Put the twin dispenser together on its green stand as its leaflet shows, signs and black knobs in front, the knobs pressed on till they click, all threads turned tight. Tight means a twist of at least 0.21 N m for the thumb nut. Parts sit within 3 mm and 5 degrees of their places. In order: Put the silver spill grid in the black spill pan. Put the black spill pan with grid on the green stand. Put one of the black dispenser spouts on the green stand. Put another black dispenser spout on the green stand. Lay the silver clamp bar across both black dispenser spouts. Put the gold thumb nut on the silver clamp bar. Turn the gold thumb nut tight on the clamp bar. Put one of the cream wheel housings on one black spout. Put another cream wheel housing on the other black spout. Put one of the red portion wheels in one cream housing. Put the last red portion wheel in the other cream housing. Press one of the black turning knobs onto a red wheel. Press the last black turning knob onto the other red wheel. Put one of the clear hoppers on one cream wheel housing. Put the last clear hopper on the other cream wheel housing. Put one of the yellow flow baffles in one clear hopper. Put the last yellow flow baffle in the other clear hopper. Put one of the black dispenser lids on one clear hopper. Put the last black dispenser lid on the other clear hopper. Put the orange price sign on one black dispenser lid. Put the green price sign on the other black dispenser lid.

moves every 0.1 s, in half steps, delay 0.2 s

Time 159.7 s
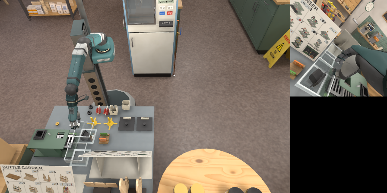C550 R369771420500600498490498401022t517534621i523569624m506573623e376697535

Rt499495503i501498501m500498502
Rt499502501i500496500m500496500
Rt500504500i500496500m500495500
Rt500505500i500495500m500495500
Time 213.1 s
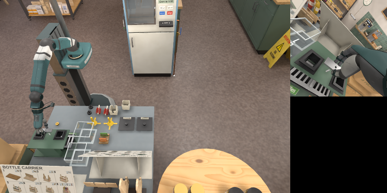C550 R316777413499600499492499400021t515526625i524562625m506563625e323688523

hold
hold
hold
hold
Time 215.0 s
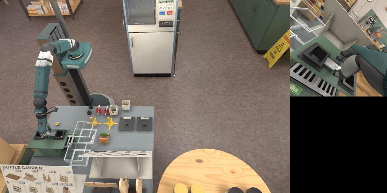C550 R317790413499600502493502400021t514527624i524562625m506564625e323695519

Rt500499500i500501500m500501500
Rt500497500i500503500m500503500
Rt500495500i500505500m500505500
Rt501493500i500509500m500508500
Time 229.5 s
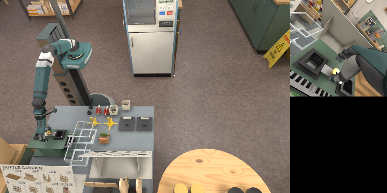C550 R319787408500600500493500400057t513509625i523581626m506580625e323697517

R490500472t501508499
R479500479499500502500t499509499
R472500486499502502500t496507499
R469500499t492505500
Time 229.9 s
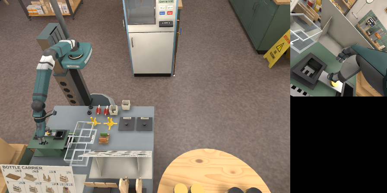C550 R319787403500600500493500400054t521512624i523581626m506580625e324703515

R471502509500500503500t490500500
R479502521t490495501
R486504528502500501500t492491501
R493502520t495489501
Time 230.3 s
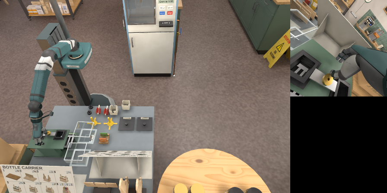C550 R313786402499600500492500400042t516523623i523581626m506580625e322704514

Rt499489501
R500500503t502492500
Rt504498500
Rt505501500
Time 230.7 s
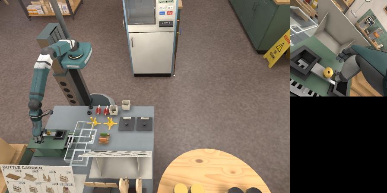C550 R312787406498600501491500400053t510513624i523581626m506580625e321701516

hold
R505500510t505502500
R513498519t505503500
R521498521
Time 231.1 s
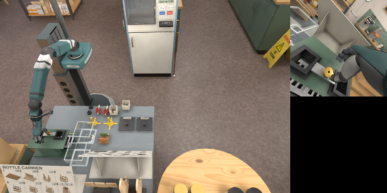C550 R312787406498600501491500400054t512512624i523581626m506580625e321701516

R528500514498500499500t506501500
R528500501500500497500
R525500490t506503500
R518500479501498498500t504504500
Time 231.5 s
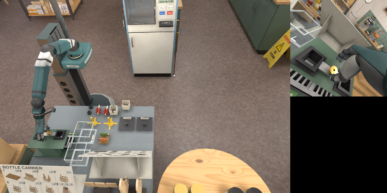C550 R316787409499600500492500400054t514511624i523581626m506580625e322696518

R512502474
R501500472t499504500
R491500474t498502500
R480500480499502502500t497502500
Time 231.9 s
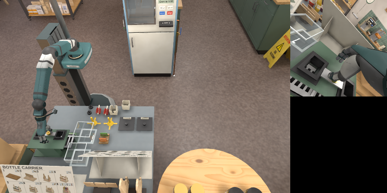C550 R320787405500600501493501400052t520514624i523581626m506580625e324700516

R474500490t495501500
R470502500499502502500t493500500
R471502512t490497500
R477504523500500503500t489493501
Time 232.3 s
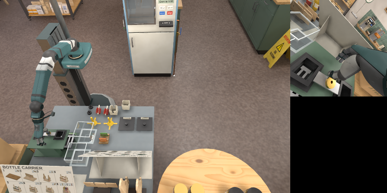C550 R316786401499600500492500400047t522519624i523581626m506580625e323705514

R488504529t491489501
R501504533t495488501
R512502529t499489500
R520498520t503496500
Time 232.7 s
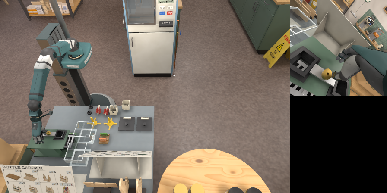C550 R312787405498600500491500400049t510517624i523581626m506580625e321702515

R523500513500500497500t505501500
R527500503
R526500491501498498500t504504500
R520500480
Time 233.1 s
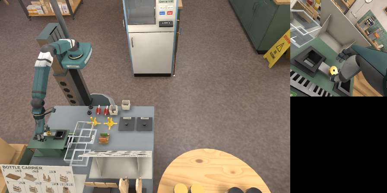C550 R316787409499600500492500400056t512510625i523581626m506580625e322697518

R512502474t502505500
R501500472
R491500471t500508499
R480500477t498508499
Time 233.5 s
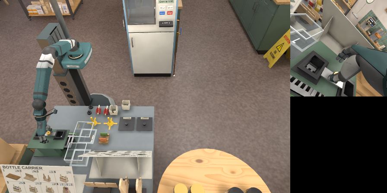C550 R320787405500600501493501400057t517509625i523581626m506580625e324700516

R472500486499502502500t495507499
R469500499
R471500512500500503500t490500500
R479502521500500503500t491496500
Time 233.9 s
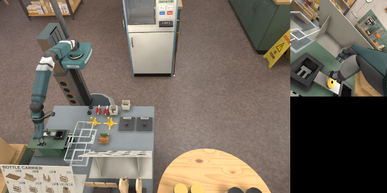C550 R316787401499600500492500400046t521519624i523581626m506580625e323705514

R486502528t492492501
R499502531t496489501
R509502529t499488501
R520500523t502491501
